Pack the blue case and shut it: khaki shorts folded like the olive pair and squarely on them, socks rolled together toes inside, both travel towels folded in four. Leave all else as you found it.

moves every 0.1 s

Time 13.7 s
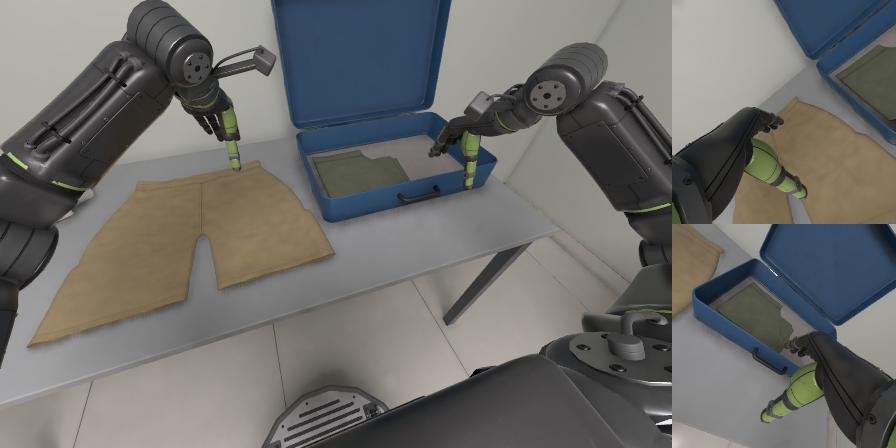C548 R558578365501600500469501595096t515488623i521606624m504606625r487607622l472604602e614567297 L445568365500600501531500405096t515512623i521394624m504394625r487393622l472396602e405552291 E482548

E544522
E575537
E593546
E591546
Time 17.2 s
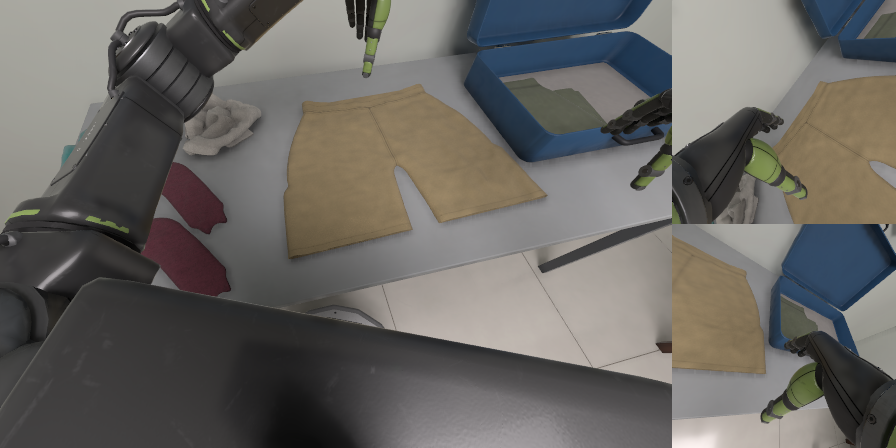C562 R612575325501600499517501599096t515488623i521606624m504606625r487607622l472604602e630564239 L512564378501600500484500401096t515512623i521394624m504394625r487393622l472396602e442549331 E510562

B504543480
B504535484
B503528487
B502521490
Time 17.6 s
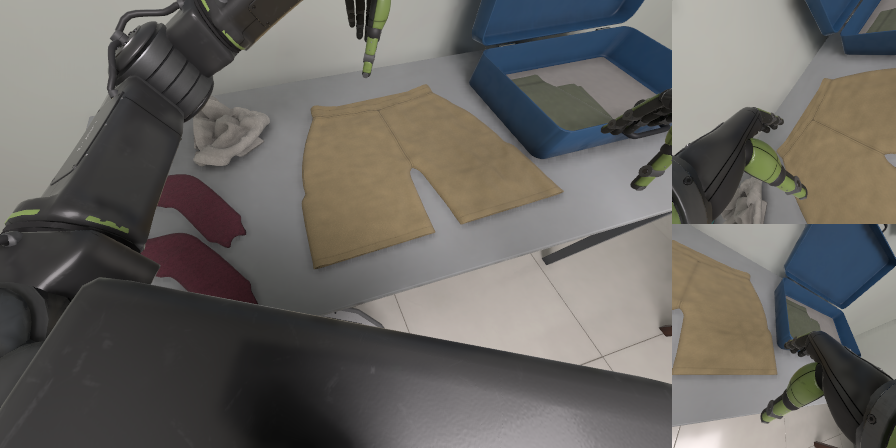C562 R612575325501600499517501599096t515488623i521606624m504606625r487607622l472604602e631564238 L512564377501600500484500401096t515512623i521394624m504394625r487393622l472396602e443549331 E510562

B501514493
B501506497
hold
hold
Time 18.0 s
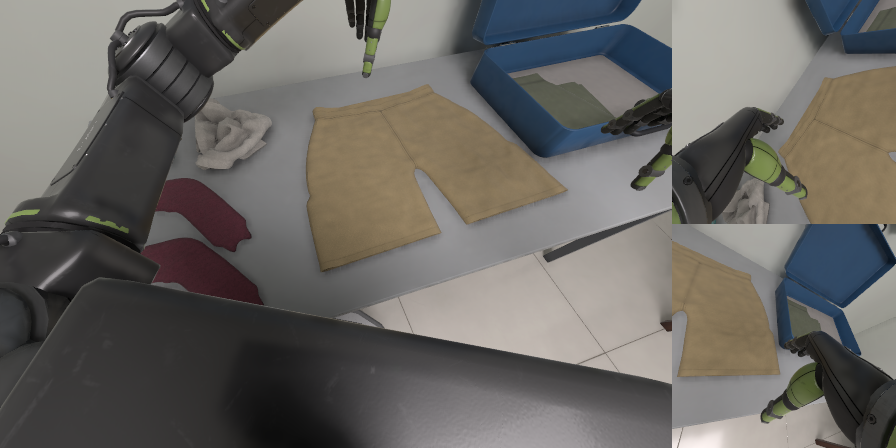C562 R612575325501600499517501599096t515488623i521606624m504606625r487607622l472604602e630564238 L512564377501600500484500401096t515512623i521394624m504394625r487393622l472396602e442549331 E510562

hold
hold
hold
E497495
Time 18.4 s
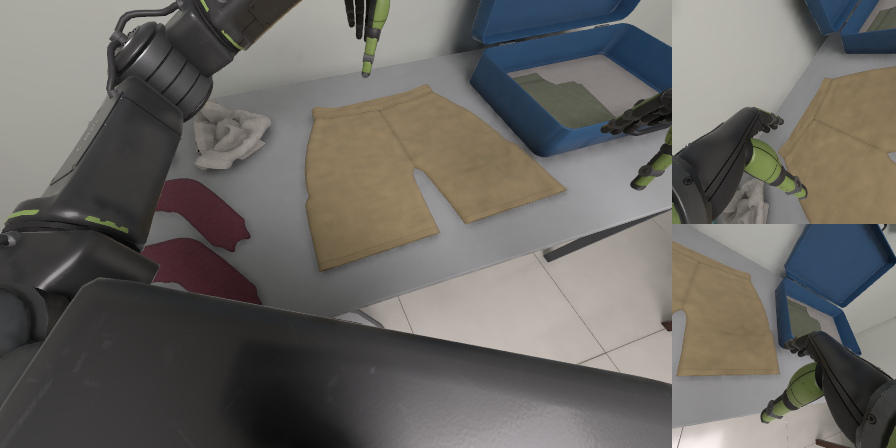C562 R612575325500600499517501599096t515488623i521606624m504606625r487607622l472604602e629564239 L512564378501600500484500401096t515512623i521394624m504394625r487393622l472396602e441549331 E510562

E485478
L500499499 E471458
E464450
E472461
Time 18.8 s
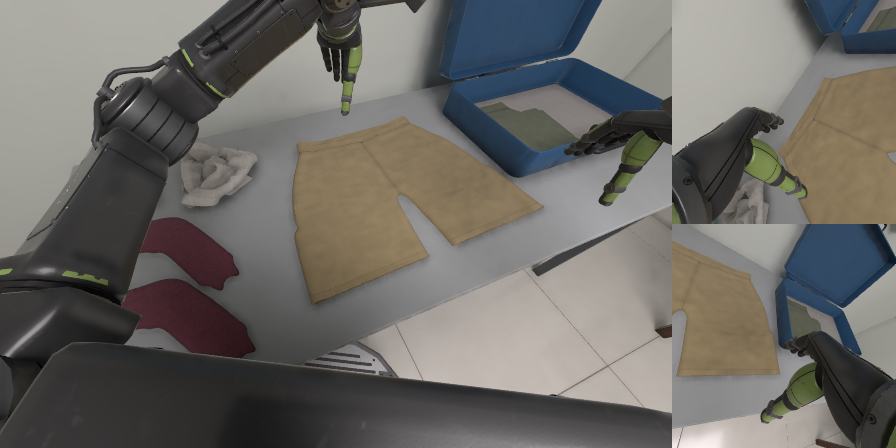C556 R605577331500600499510501600096t515488623i521606624m504606625r487607622l472604602e629565247 L502566377501600500491500400096t515512623i521394624m504394625r487393622l472396602e435550325 E506556

hold
hold
hold
hold
hold
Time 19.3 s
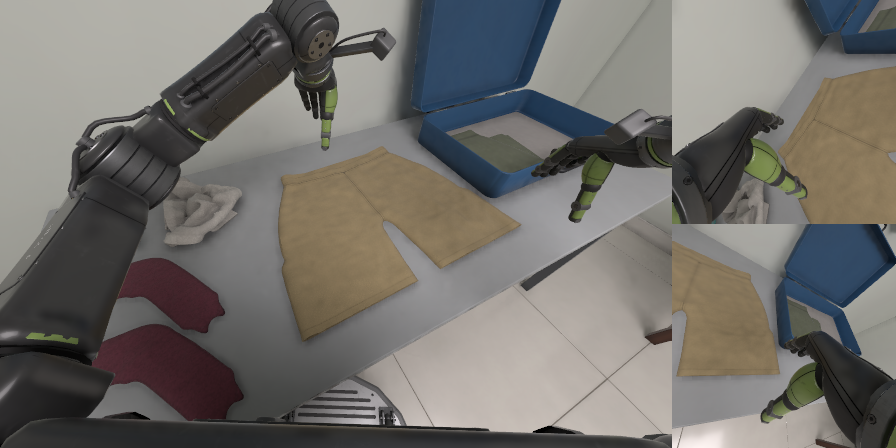C550 R598578338501600499502501600096t515488623i521606624m504606625r487607622l472604602e628567255 L491567375501600500498500400096t515512623i521394624m504394625r487393622l472396602e428552319 E501550

hold
R494499497500497500500t500501500r500499500l500499500 L497499500500502500500t500499500r500501500l500501500
R489499495500493500500r500497500l500498501 L494499502500504500500r500503500l500502501
R482499494500488500500t500511503i500493502m500495500 L491500504501506500500t500489503i500507502m500505500
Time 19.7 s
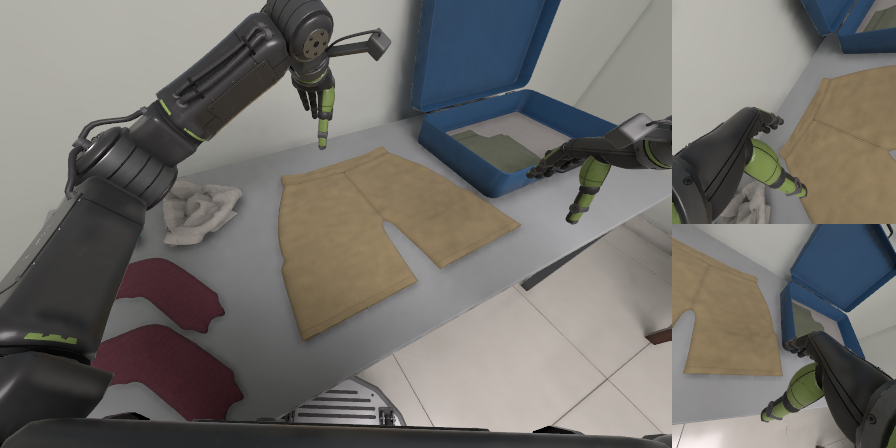C550 R595578337501600499495501600096t515489623i521605624m504606625r488604622l472603603e628567255 L490567376500600500495500400096t515510623i521395624m504394625r488395622l472397603e427552318 E501550

R476499492500485500500t500504501i500495501r500496500l500498501 L489501505501508500500t500496501i500505501r500504500l500502501
R474499491501483500500t500503501i500498501m500501500l500498501 L488502506501509501500t500497501i500501500m500499500l500502501
R474500491501483500500t500506501i500499501m500500501r500496500l500497502 L489502506501509501500t500493501i500501501m500500501r500504500l500503502
R474501491500483500500t500501500i500498500m500496500l500500501 L489503506500509500500t500499500i500502500m500504500l500500501
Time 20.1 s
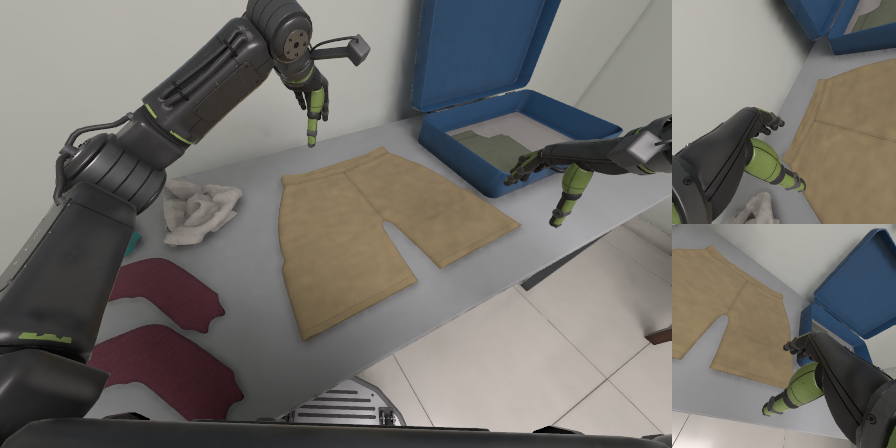C550 R584579333501600500471500596089t515497626i521600626m504603626r488600622l472600604e627568256 L485568379499600502481502402089t515502626i521399626m504397626r488400622l472399604e423554318 E501550

R473501490499483500500t500508501i500494501m500496500r500496500l500497502 L489504506500509500500t500493501i500506501m500504500r500504500l500503502
R472502490500484500500t500499499i500502499 L489505506501509500500t500501499i500503500
R472502490500484500500t500500499i500499498m500496500r500496500l500496502 L489506506501509501500t500499500m500501500r500504500l500503502
R472502490500484500500t500499499 L490506505500509501500t500484501i500508501m500506500
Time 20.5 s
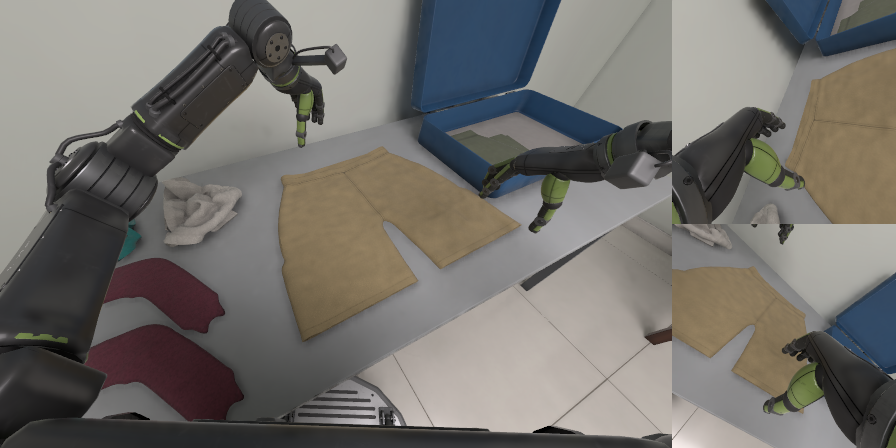C550 R573580329501600500448501585082t515499625i521594627m504598626r488596622l472596606e626572260 L481571382498600502468502405083t515500625i521404626m504401626r488404622l472404606e419556316 E501550

R472502490500484500500t500502499i500497498m500496499r500496500l501497501 L490506505501509500500t500499499i500503499m500504500r500504500l501504502
R470503489500483501500t500503500m500495500 L490508506501509500500i500501499m500504500
R470503489500483501500t500505500i500498500m500498500r500496500l500497501 L490509506500509501500t500506498i500500499m500505500r500504500l500502501
R470504489500483500500t501521500i500489500m500494500 L491508506500509501500t500500499i500502500
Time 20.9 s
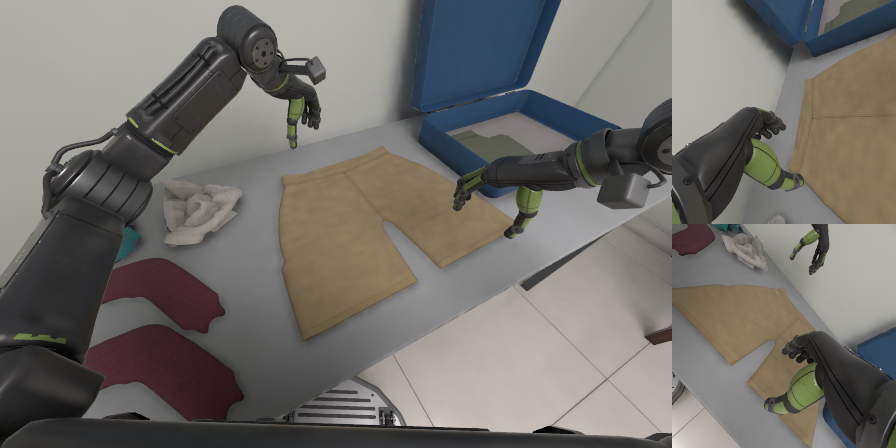C550 R562581326500600500431500572076t515502625i521592625m504593625r488592622l473594607e623576266 L478574385498600503457502410076t515498624i521408625m504406626r488408622l473407608e417558315 E501550

R470504489500484500500t500504500i500495500r500496500l500496502 L491508506501509500500t500496500i500505500m500505500r500504500l500503501
R470504488500484500500i500499500m500495500 L491510505501509500500t500494500i500503500m500501499
R469504488500483500500t499495499i500501500m500495500r500496500l500496501 L491510505501509500500t500482500i500509500m500504499r500504500l500504501
R469505488500483500500t500499500i500499500l500499500 L491510506500509500500t500494500i500503500m500502500
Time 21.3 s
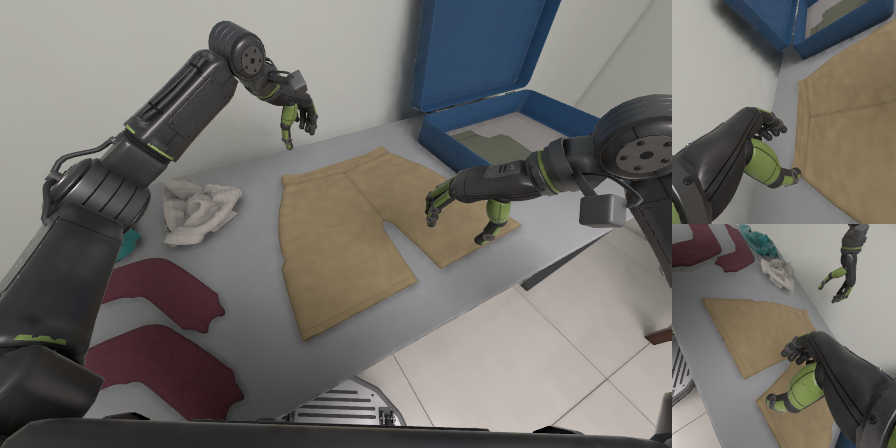C550 R547584321501600500413500550064t515508624i521587625m504586625r488587622l472588609e618580274 L474579388498600504443502418057t515486625i521416625m504412625r488413621l473412609e415561314 E501550

R469505488500484500500t500503500i500496500m500496500r500496500l500497500 L491511506500509501500t501484499i500510500m500507500r500504500l500503500
R469506488500484500500t500510500i500495500 L492511506501509501500t500502500i500502500m500501501l500502500
R468506488500483500500t500504500m500496500r500496500l500496500 L493511506501509500500i500501500m500505500r500504500l500503500
R468506488500483501500t500508500i500495500l500497500 L492511506501508500500t499507500i500499500
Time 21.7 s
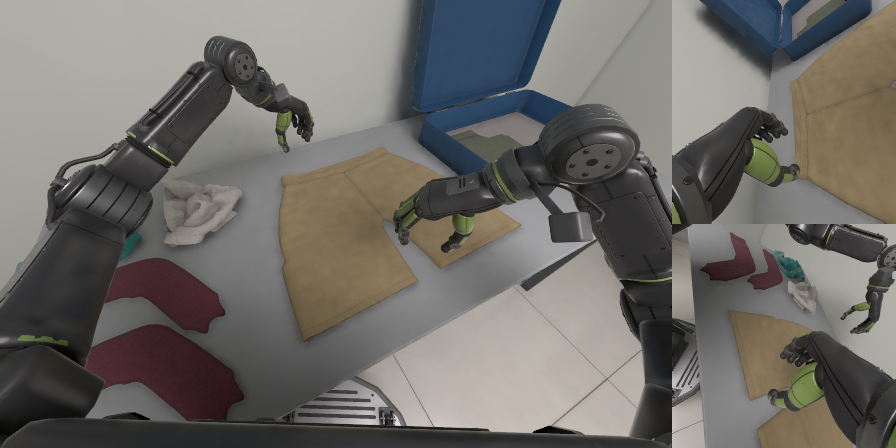C550 R534587316501600500404501527053t515514624i521581625m504582625r488583622l472584609e610583283 L471585391498600505433502426052t515485624i521419625m504417625r488417621l473415609e415563314 E501550

R468506488500484501500t501516497i500490499m500493499r500496500l500497500 L493512506501509501500t500501500i500502500m500505500r500504500l500504500
R467507488500484500500t500503500i500498500m500499500 L493513506501509501500t500496500m500499500
R466508487500484500500t500494500i500502500m500500501 L493513506500509500500t500489499i500505500m500501500l500501500
R464511487500485500500 L493515506500509501500t500501500i500501500m500502500
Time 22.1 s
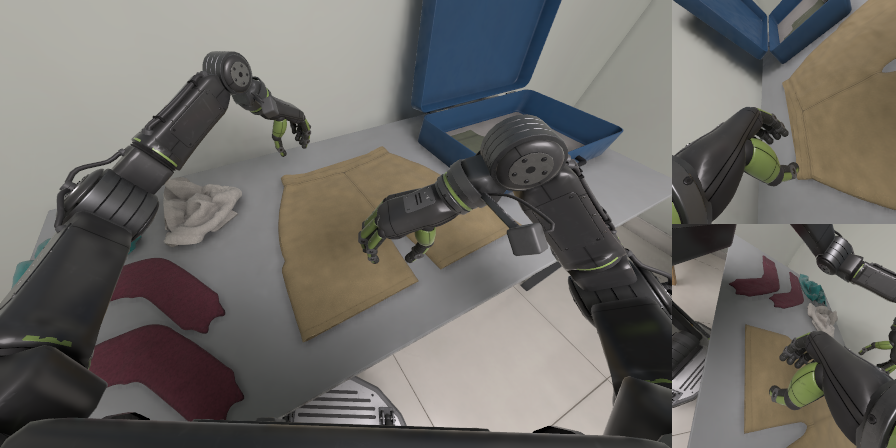C550 R521590311500600500400500506044t515519624i521578625m504580625r488580622l472582609e600587291 L468590394497600506425502434047t515482624i521422626m504418625r488420622l473418609e416565314 E501550

R462515486500486501500 L494517506500509501500t500504500i500499500
R463518485500488501500 L494519506501508501500
R464520485500488500500m500500499 L494521506501507501500
R465521486500489500500e470517507 L495521505500507500500
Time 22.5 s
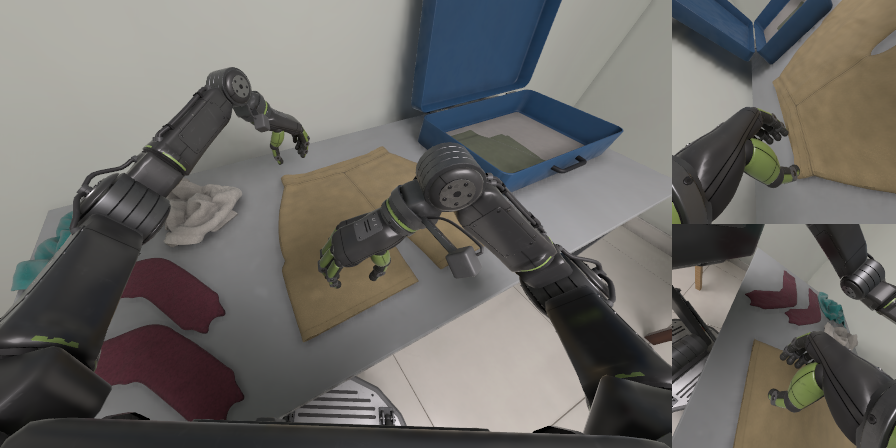C550 R505598305501600500401501486050t515515624i521579625m504580626r488580622l472582609e587592297 L466599397496600507417501444049t515485624i521421625m504421625r488420622l473418609e419568315 E501550

R466522487500489501500 L495521505500507500500
R466523487500489501500 L495522505500507501500
R467522487500489501500 L496522505501506501500
R474518489501491500500 L497517504501505501500
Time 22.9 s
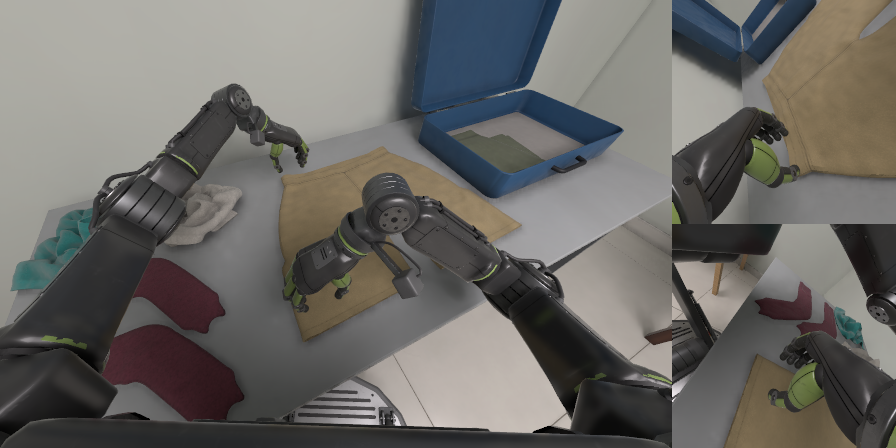C550 R489609299500600499405500468050t515515624i521579625m504580625r488580622l472582609e574599299 L463610400497600508411500454049t515485624i521421625m504421625r488420622l473418609e424569316 E501550

R482512492501494500500 L498512502500504501500
R490506495
L501500499
hold
L500499499
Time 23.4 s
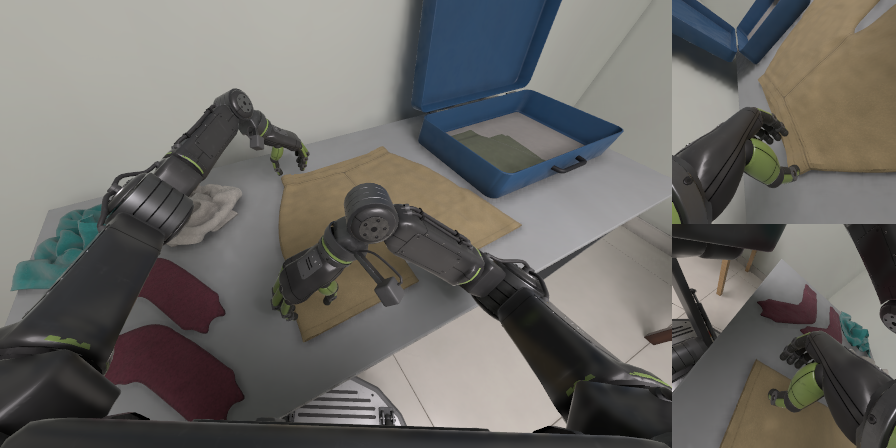C550 R485612298500600500407500464050t515515624i521579625m504580625r488580622l472582609e570600299 L463612401496600507410500456049t515485624i521421625m504421625r488420622l473418609e427569316 E501550

R501499499
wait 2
R501499499 L501498498
R501499498 L501497497
R501498498
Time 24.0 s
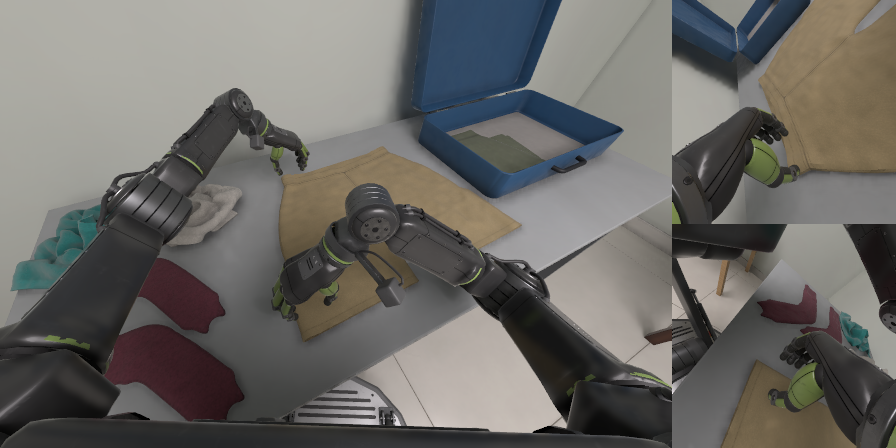C550 R485612297500600500407500464050t515515624i521579625m504580625r488580622l472582609e570600299 L463612400496600508410500456049t515485624i521421625m504421625r488420622l473418609e427569316 E501550

hold
hold
hold
R502511500 L503510500
R504523501 L505521501
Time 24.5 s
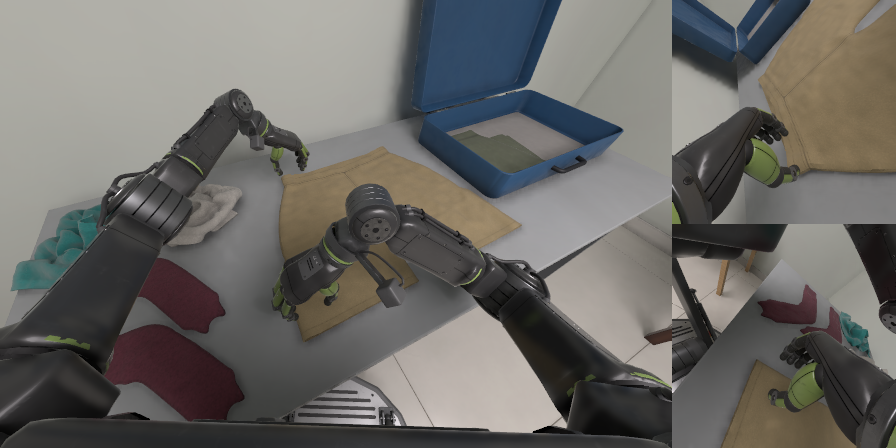C550 R486613297500600500407500464050t515515624i521579625m504580625r488580622l472582609e571601299 L464613401496600508410500456049t515485624i521421625m504421625r488420622l473418609e427570316 E501550

R505528502 L506526502501500500500
R504526502500500501500 L506522502
R502515501 L503514500
hold
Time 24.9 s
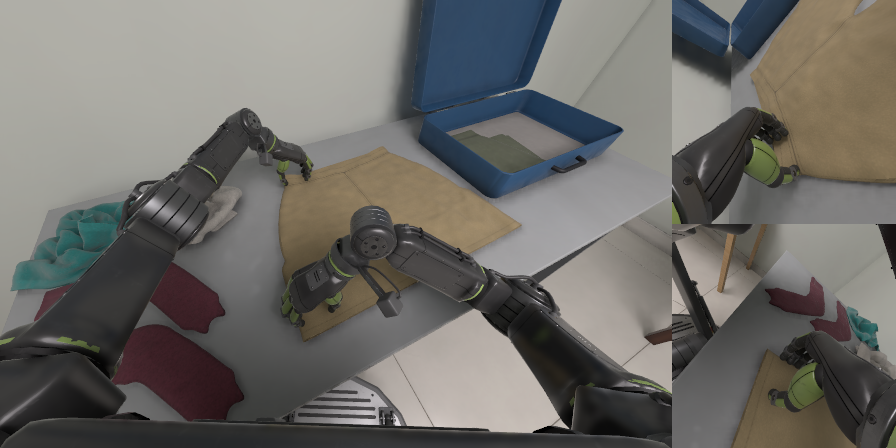C550 R487624298500600500407500464050t515514624i521579625m504580625r488580622l472582609e575605293 L465623402496600508410500456049t515485624i521421625m504421625r488420622l473418609e432572316 E501550

R500499499
hold
hold
R501501499 L501500499
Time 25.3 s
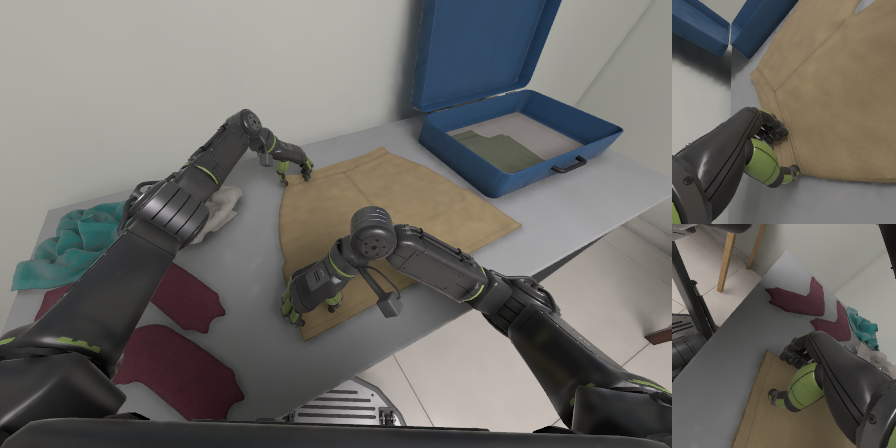C550 R487624298500600500407500464050t515514624i521579625m504580625r488580622l472582609e575605293 L465623402496600508410500456049t515485624i521421625m504421625r488420622l473418609e432572317 E501550

R500502499 L501501499
R500502499 L501501499
R500502499 L500502499
R501502499 L500502498
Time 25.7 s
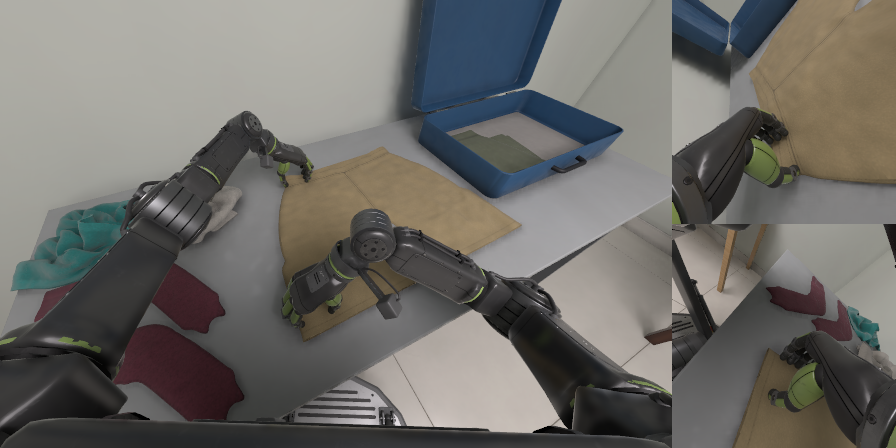C550 R487625298500600500407500464050t515514624i521579625m504580625r488580622l472582609e575606293 L465625402496600508410500456049t515486624i521421625m504421625r488420622l473418609e433572317 E501550

R501502500 L500502498
R500502500 L500503499
R500502499 L500503499
R500503499
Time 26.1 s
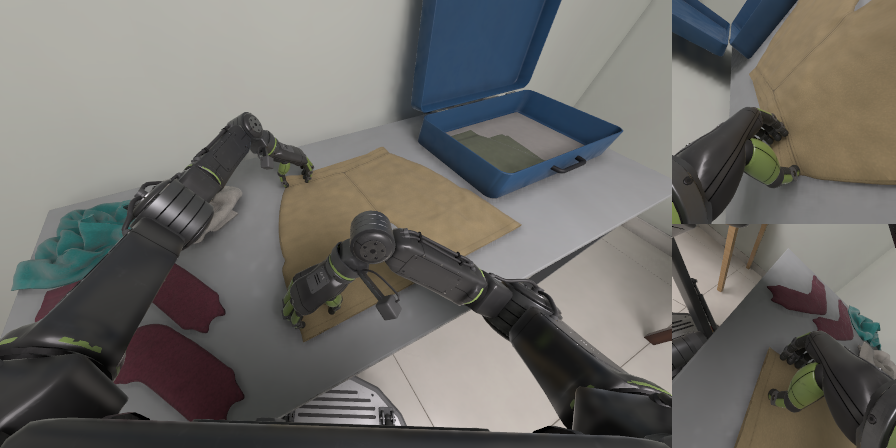C550 R487626298500600500407500464050t515514624i521579625m504580625r488580622l472582609e575606293 L466625403497600509410501456049t515486624i521422625m504421625r488420622l473418609e434572317 E501550

R500503500
hold
Lm499499500
Li500498500
hold
Rt499500500
R500501499500500499500t499500501 L499503498500500500500
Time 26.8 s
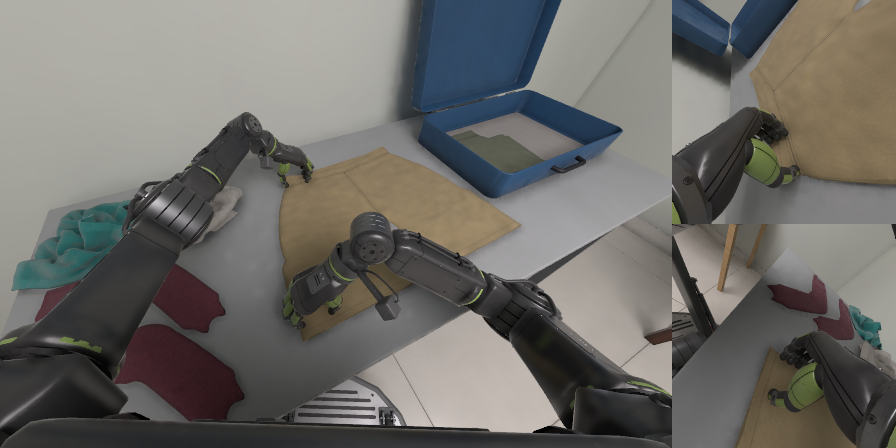C550 R487627299500600500407500464050t516514624i521579625m504580625r488580622l472582609e575606293 L466625403497600509410501456049t515486624i521421625m503421625r488420622l473418609e434572317 E501550

R500502499501500498500 L499503498500500499500
R500502500501500498500 L499503498500500498500m501499501
R500502500501500498500m500500501 L499504499501500498500
R500503500501500498500t499499500 Lt500500501
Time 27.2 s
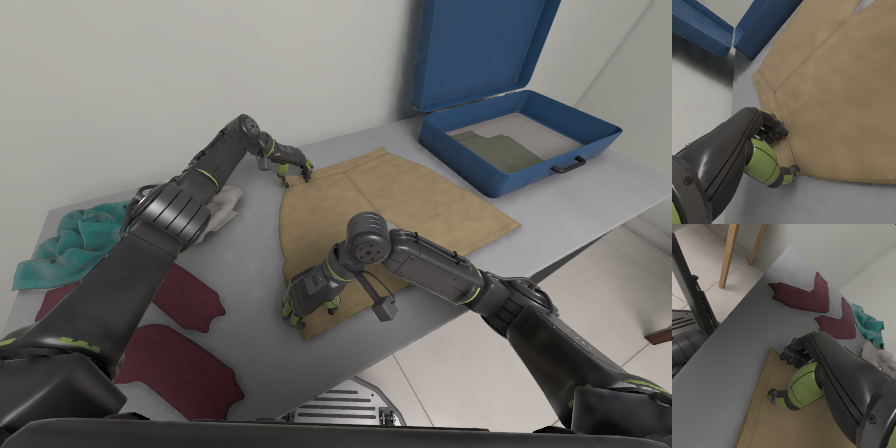C550 R487627299502600501407503464049t515514625i521579625m504579625r488580622l472582609e574606294 L465625403500600510410504456050t515486624i521421625m504420626r488420622l473418609e432573317 E501550

R500503500501500498500 L500504498500500499500
R501503500t499500500 L500504498500500498500
Ri500501501
R501503500i500502501m499501501 L499505499i500501500m500500499
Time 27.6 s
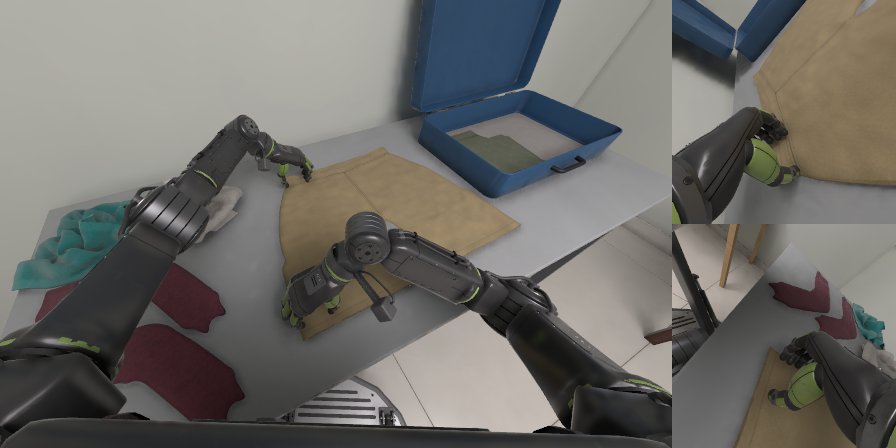C550 R487627299503600502407504464049t515514625i521578625m504579625r488580622l472582609e574606294 L466625403501599511410506456051t515486625i521420625m504420626r488420622l473418609e432574317 E501550

L499505499500500500500
Rt500500499
hold
Rt500501500i500499500m500499500r500496500l500495500 Lt500500499r500503500l500503500
R501503500t501506500i500496500m500498500r500493500l500493500 Lt501489499i500506500m500503500r500505500l500506500
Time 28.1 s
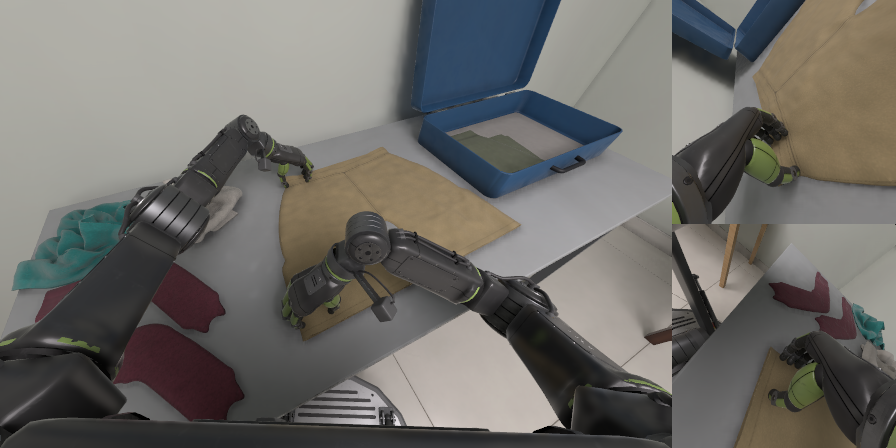C550 R487627299503600502407503464049t515514624i521578626m504579625r488579622l472581609e574606294 L466625403500599511410505456051t515486625i521421625m504420625r488421622l473419609e432574317 E501550

R502502501500500499500t501513498i500493499m500496499 L500504499499500500500t502475495i500513498m500507499r500505500
R503502501t502523496i500487498m500493499r500496500l500496500 L501504499t504461489i500520496m500511498r500504500l500504500
R503502501500500500500t502527492i500484496m500491498r500497500l500496500 L503503499500500501500t504465487i499520495m500512497r500506500l500505500
R503502500t501517495i500488498m500492499r500495500l500495500 L501502499500500501500t501485495i499514497m500509499r500508500l500508500
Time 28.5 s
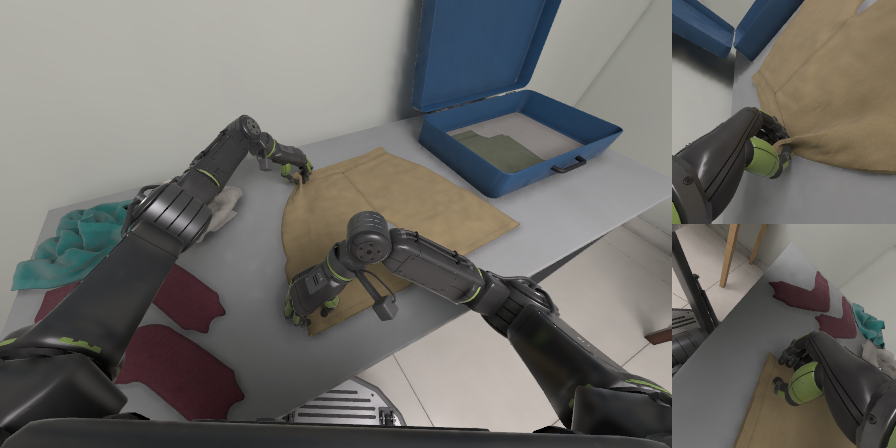C550 R487627299503600502407503464016t517537620i521566624m504571624r488572622l472574609e574606293 L466626403500599510410504456004t518453617i521436623m504432623r488427622l472425609e433574316 E501550

R503501499t500505499r500495500l500495500 L500501499t500499501i500508499m500505500r500508500l500508500
R502500499500500500500t499494503i500501501m500499501r500498500l500498500 L500502499t499505503i500504500m500501501r500503500l500503500
R502501500t499486505i500506502m500501502r500501500l500501500 L501503499499500501500t498514505i500497501m500498501r500498500l500498500
R502502500t499482505i500509502m500503502r500503500l500503500 L501503499t498520506i500492502m500495502r500495500l500495500
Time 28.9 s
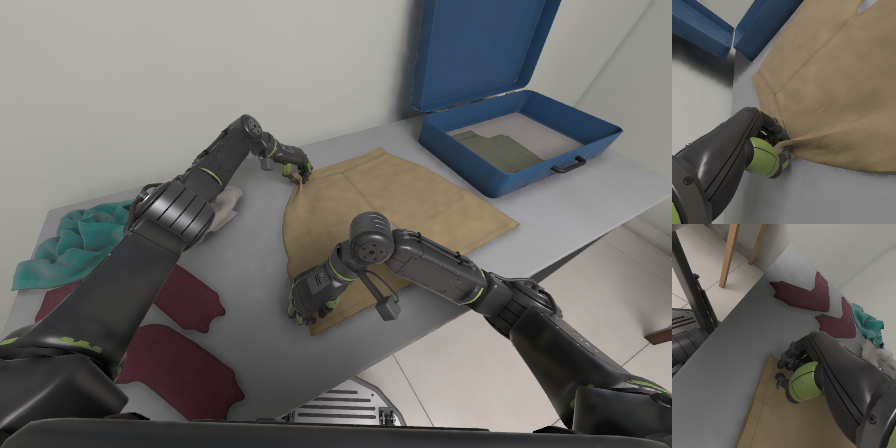C550 R488628299502600502407503464013t516537621i521562623m504568624r488568622l472570609e576606293 L467625403500600510410504456008t517460620i521438623m504434624r488433622l472431609e435572317 E501550

R502502500t499488503i500507502m500501501r500501500l500501500 Lt498517504i501493502m500497502r500498500l500498500
R502503501t499492502i501506502m500501501 L501503499t499513503i501493502m499498502
R502503501t499496501m500501501r500496500l500497500 Lt500505502i500497501m500499501r500504500l500503500
R503503501t500505499i500500501m500499500r500495500l500495500 L500505499t500504501i500499501m500502500r500502500l500502500
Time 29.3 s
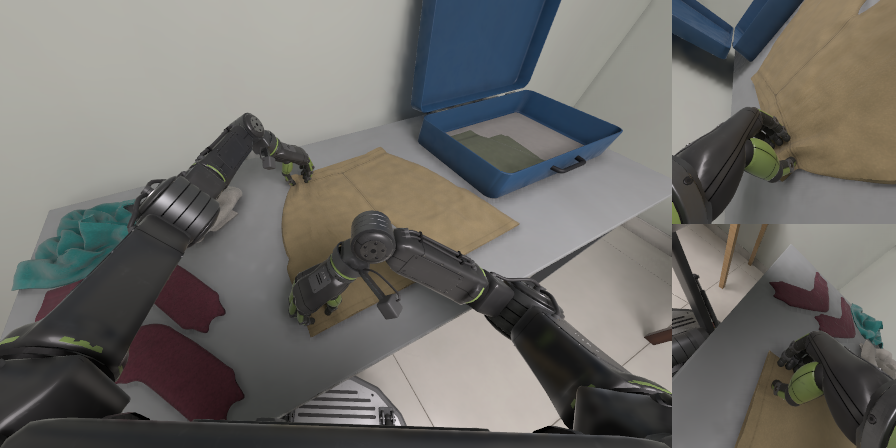C550 R488627300502600502407502464024t515528624i521566625m504569625r488569622l472571609e576606293 L468625404499600510410504456026t515473624i521432625m504431626r488432622l472430609e437571318 E501550

R503503500t501514496i500495499m500496499r500495500 L500505499t500502500r500504500l500504500
R503502500t502525491i499488496m500493498 L501504499500500500500t501491498i500505499m500505499r500505500l500505500
R503502501t504531486i499483494m500490497r500498500l500498500 Lt502479494i500510497m500506498
Rt503524488i500486495m500491498r500498500l500497500 L501504499t504467487i499517494m500509496
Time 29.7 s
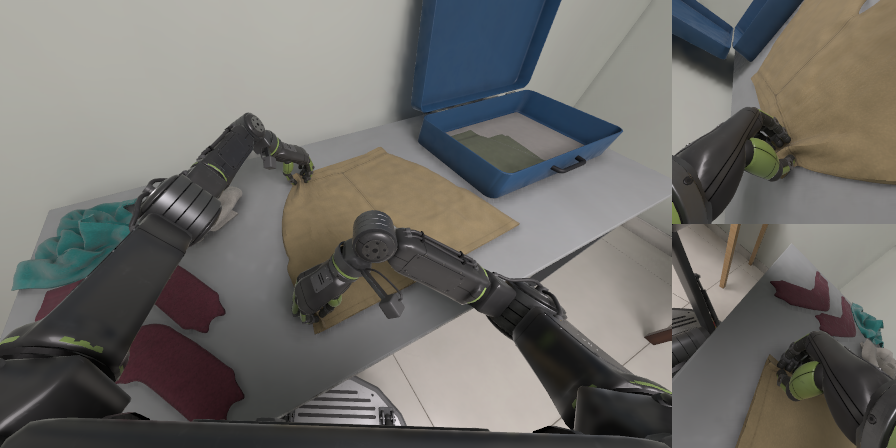C550 R489628300502600501407502464000t516546619i520560623m504563623r488564622l472566609e577606293 L468625404499600510410504456013t515465622i521437624m504435625r488437622l472435609e437571318 E501550

R502501500t503522488i500484494m501493498r500498500 L501503499t505466483i499519493m500510496r500502500l500502500
R503502500m501494498r500497500l501497500 L501501499m500509497r500502500l500503500
Rt503520489i499483494r500496500l501497500 L501502499t504473484i500517493r500502500
R503502500t503519490l500497500 L501502500t504472484i500519493m501510497r500503500l500503500
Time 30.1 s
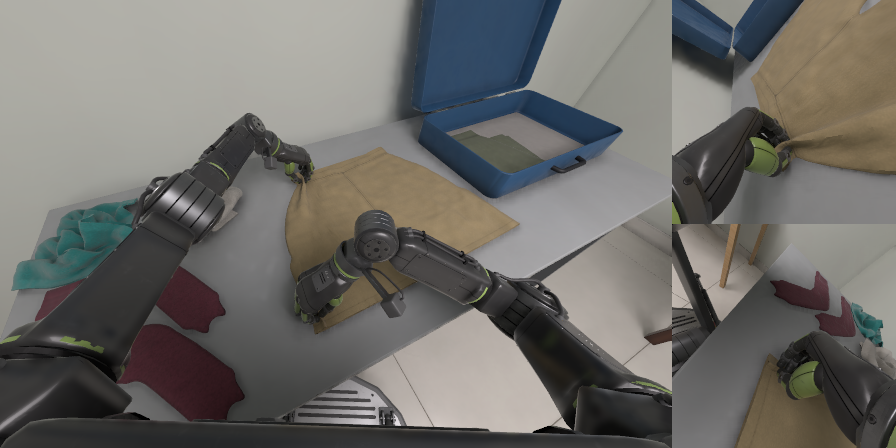C550 R490628300502600502407502464000t517548619i521561624m505560623r488560622l473562609e577606293 L469625404500600510410504456002t516456620i521440624m504439624r488440622l472438609e439569318 E501550

Rt503522487i499481493m500493498 L502502500t504471483i499520492
R504503500t504525485i498478492m500492498l500498500 Lt504470482i498521492m500511496r500503500l501502500
R504502501t504526484m500492497r500499500 L502503498m500512495l501502500
Rt504527484i499477491m500491497r500498500l500498500 L502504498t504469481i498522491r500502500l500502500
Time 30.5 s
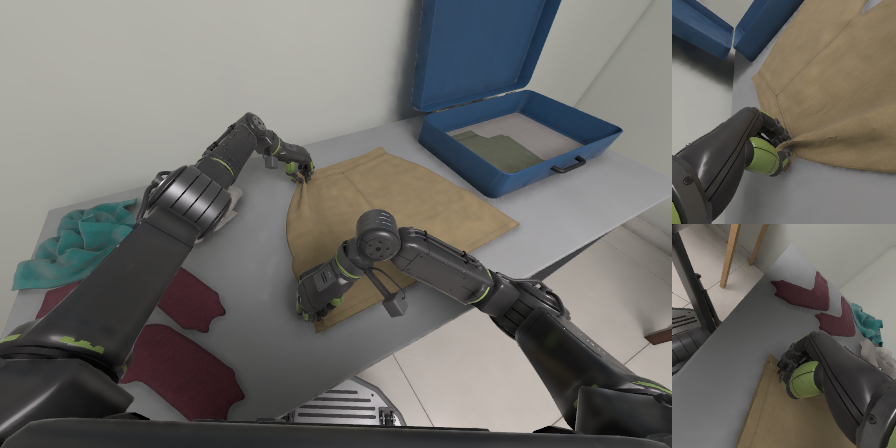C550 R490627300502600501407502464000t515548619i520561624m504559623r488559622l472560609e578605293 L469625405500600510410504456001t517457621i523440624m504440624r488443622l472440609e443567319 E501550

R502503501t506528483i501476490r500498500 L502504498t503468481r500502500l500502500
Rm500491496r500498500l500498500
Rt505523487i494483493r500497500l500498500
Rt505520489i496484494m501492497 L501504497t502469482l500501500
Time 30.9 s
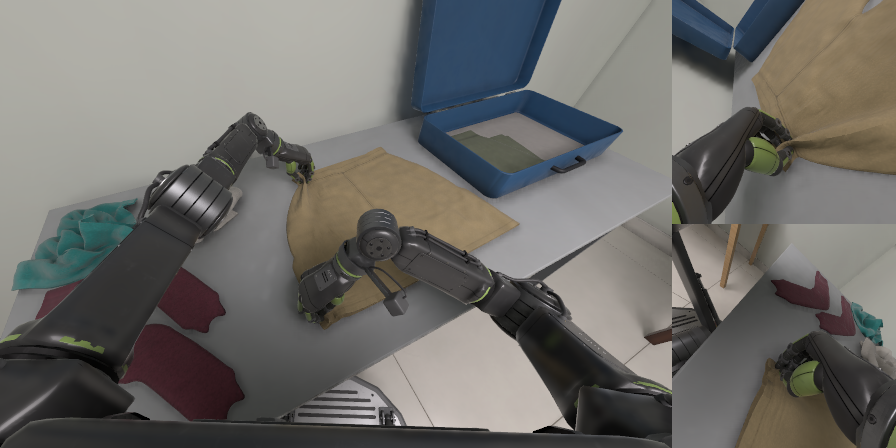C550 R491628301502600501407502464000t514551619i522557624m503559624r488556622l472557609e578605293 L469625405500599510410504456001t518457621i524441625m504440624r488445622l473443609e443567319 E501550

R501502500t505518490 Lt502470483i496520492m500511496r500501500
Rt506516492i499484494m501492497l500499500 Lt502471484
Rt505513494i499486495m500493498r500498500 Ll500501500
Rt505515492i499485494m500492497l500499500 Lt502469482i495521491m501511495r500501500
R502500500t507526483i498478490m501488495 L501502498t502466480i495523490m501512495e497504498
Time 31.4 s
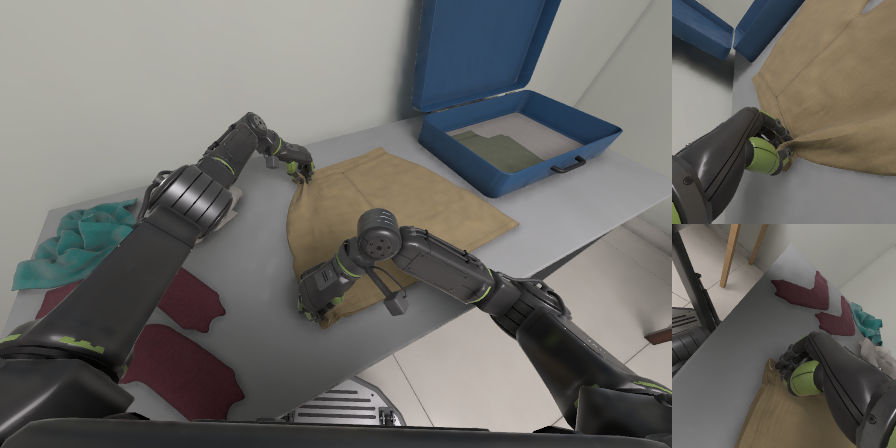C550 R491627301502600502407502464000t513550619i522557625m504559625r488554622l472556609e578605293 L470625405500600510410504456001t518457621i522440625m503442625r488446622l472444609e443567319 E501550

R502497500t508528482l500499500 L500499499500499502500t503466479e491507499
R501492500i497478489 L500494500i501525489r500501500l500501500e486508497
R501487499t508529481i497477489m501488494r500499499 L501490498501499502500t504466479m502512495e484509498
R501485498m501487494r500498499l501499500 L502487497501499502500i499526488
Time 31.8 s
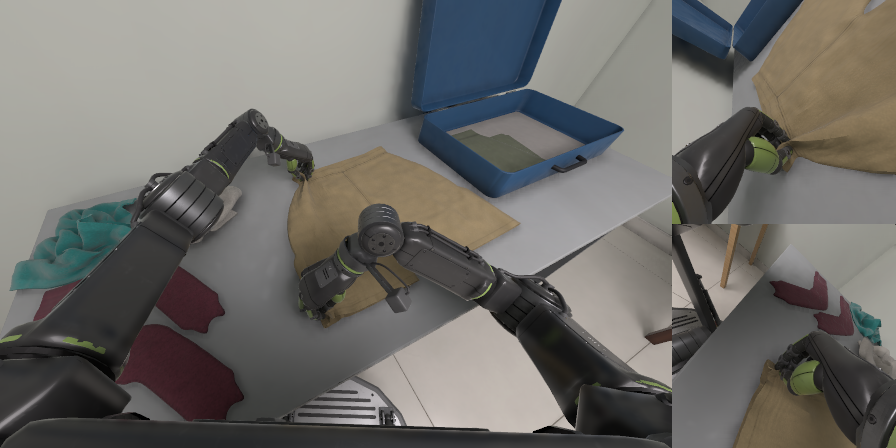C550 R491625301502600501407503464000t513551619i523556625m504558625r488553622l472555609e578604293 L470623404498599510410502456000t517455621i520440625m503443625r488446622l472445609e438570318 E501550

R501485499500500500500 L501485497m502512494r500501500l500501500
R501486499m500487494 L501487497501499501500
R501486500 L501487498501498502500
R501488500 L501489498m500513494
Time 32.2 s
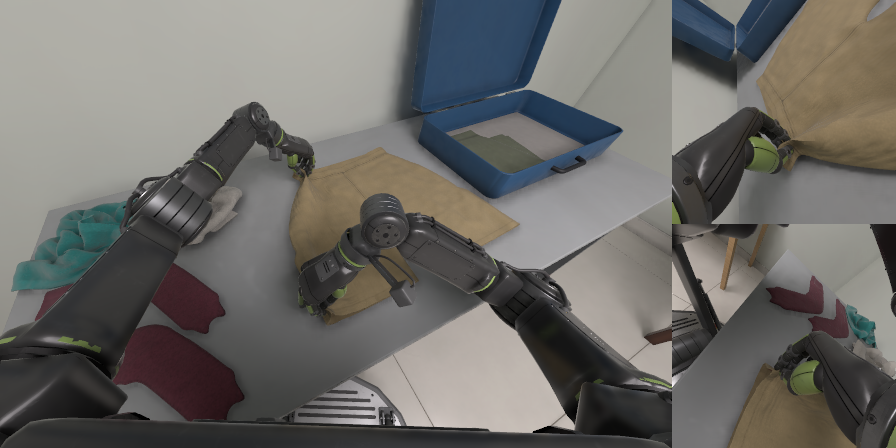C550 R492619301502600501407503464000t513551620i523555625m504558625r488552621l473554609e577602296 L470618404494599511411500454000t519455621i521440626m505442625r488447622l472446609e433571317 E501550

R501492499 L501491498
R501495499
L500497499501500501500
Lt503466478
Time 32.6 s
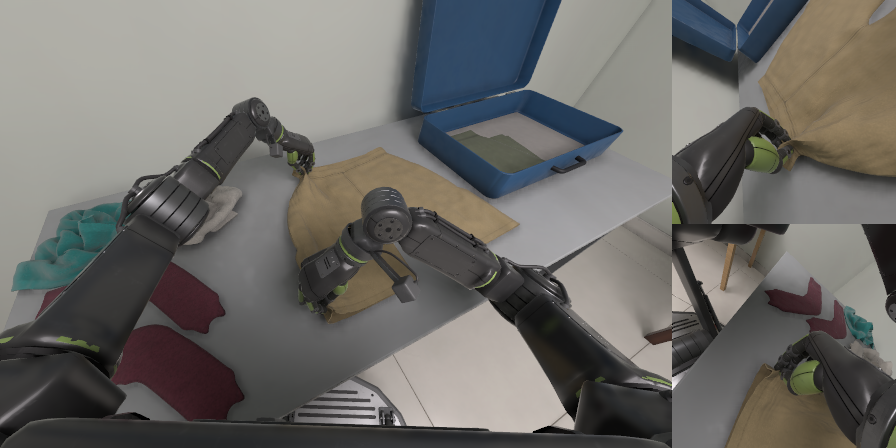C550 R492617301502600501407503464000t513551620i523555625m504558625r488552621l473554609e577601297 L470616404494599511412500453000t518455621i521440626m504442625r488447622l472446609e432571317 E501550

hold
hold
hold
R501495500500501501500 L501498499
R503489500499502502500 L503496499501499501500
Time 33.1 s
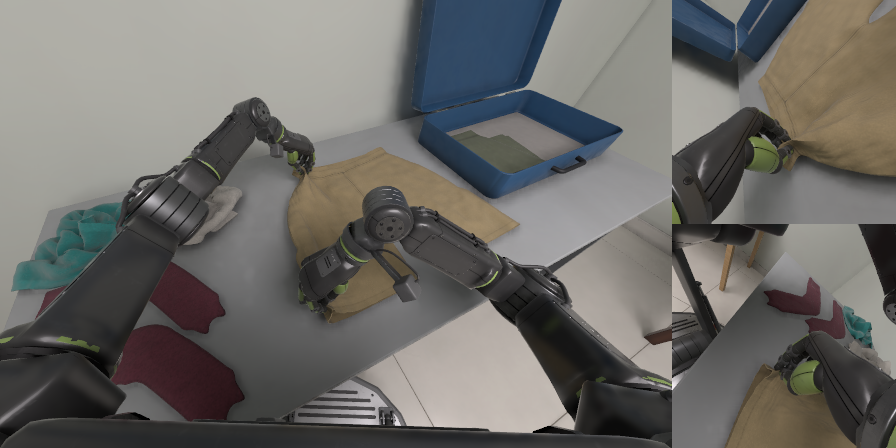C550 R492615301502600501406502465000t513551620i523555625m504558625r488552621l473554609e577600297 L471616404493599512412499453000t518455621i521440626m504442625r488447622l472446609e432571317 E501550

R506483501498502503500 L505494499501499502500
R507479502498503504500 L505494499501499502500i498527488
R508477503498504504500 L506493500502500503500
R510478504498504504500 L506493500502500503500r500501500
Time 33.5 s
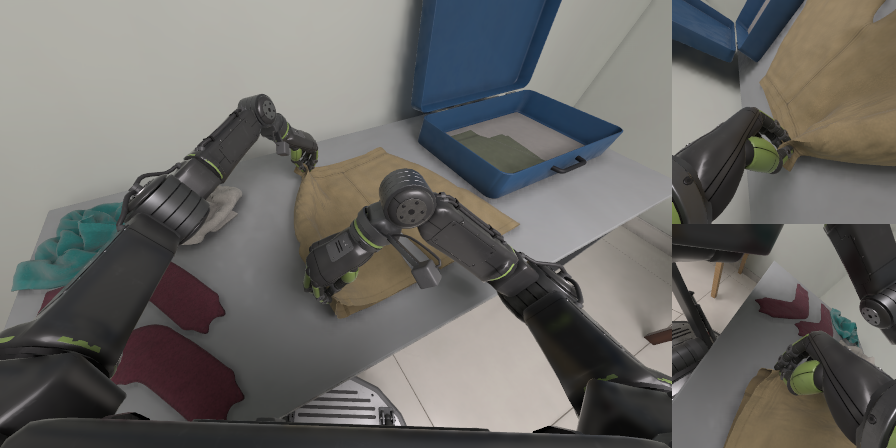C550 R495607302496600498405495470000t513551620i523555625m504558625r488552621l473554609e580598297 L473614404489598514412497453000t518455622i521440626m504443625r488448622l472446609e433570317 E501550

R511478504498504504500 L506493500502499503500l500501500
R511479504498504505500 L506493500502499503500
R512479505498504504500 L506492499502500502500
R513480505497504503500 L506493499502500502500
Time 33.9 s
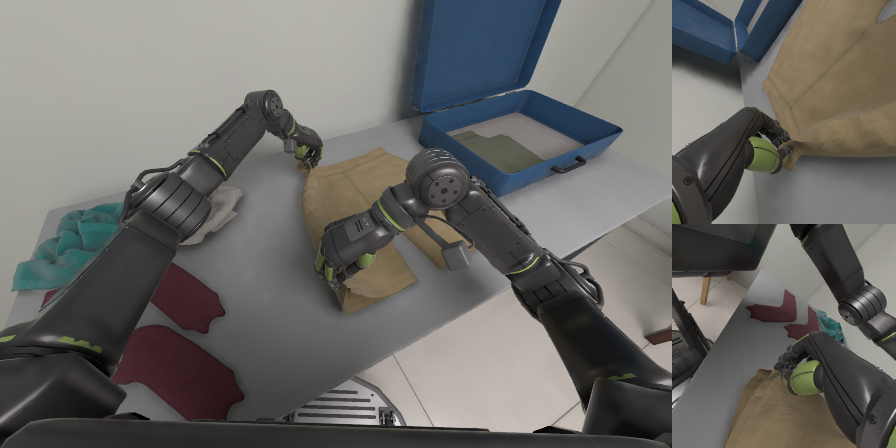C550 R500598305489599495404488476000t513551620i523555625m504558625r488552621l473554609e585596297 L475611405485597517413495452000t518455622i521440626m504443625r488448622l472447609e434569317 E501550

R513481506497505503500 L505493500502499503500
R514482507497505503500 L506493500502499503500t503465478
R516483507498505503500 L505493500502499503500
R516485507498504503500 L505493499502499502500
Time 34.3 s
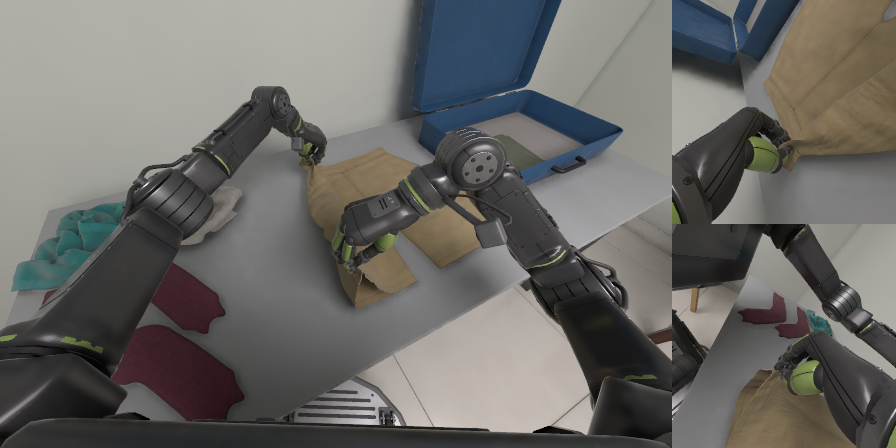C550 R506590308484598492403483484000t513551620i523555625m504558625r488552621l473554609e590593295 L477609405481596519414493450000t518455622i521440626m504443625r488448622l472447609e435568318 E501550

R513488506498503503500 L504494499501500502500m500514494
R509491504499503502500 L502496499501500502500
R504495502 L501497499i498528487r500501500
Lm502513493l500501500
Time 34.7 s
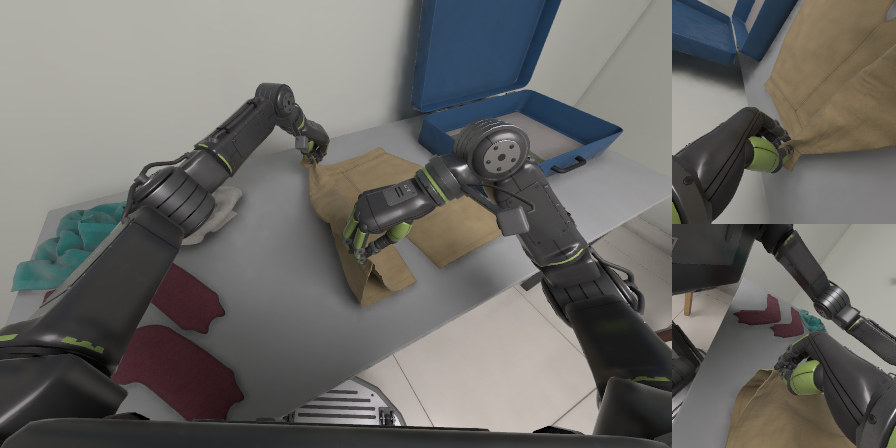C550 R510587310481598491403480487000t513551620i523555625m504558625r488552621l473554609e593591294 L478607405479596520414491450000t519455622i521440626m503444626r488449622l472447609e435567318 E501550

Lt503465477
hold
L500499499
hold
hold
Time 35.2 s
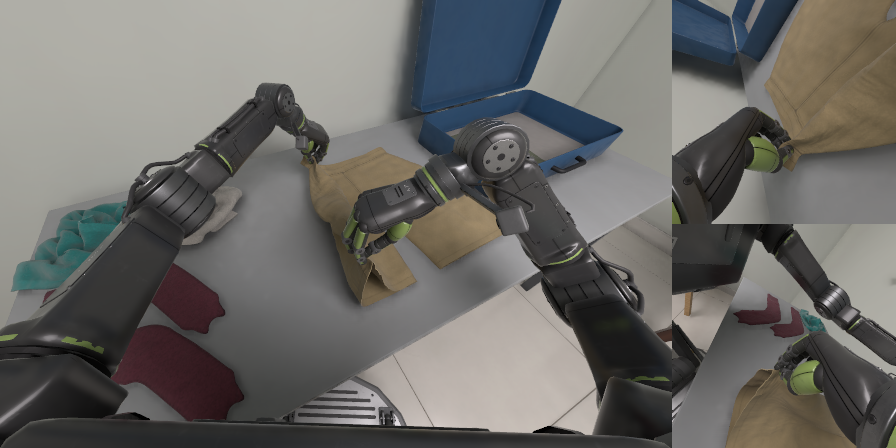C550 R510587310481598491403480487000t513551620i523555625m504558625r488552621l473554609e593591294 L478607405479596520414491450000t519455622i521440626m505444625r488449622l472448609e436567318 E501550

R499499499
hold
R499499499
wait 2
B501497501
B503491503
B506481507
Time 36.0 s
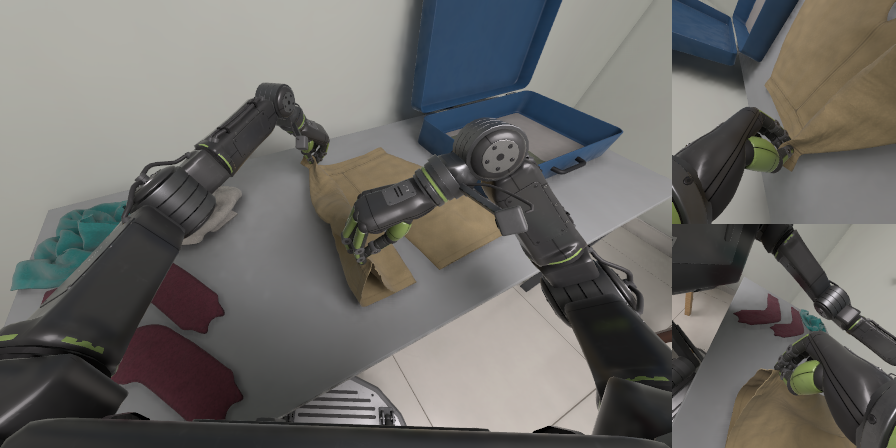C550 R510587310482598491403481487000t513551620i523555625m504558625r488552621l473554609e594591294 L479607406479596520414492450000t519455622i521440626m505444625r488449622l472448609e437567318 E501550

B509471511
B512462515
B516454517
B518448520
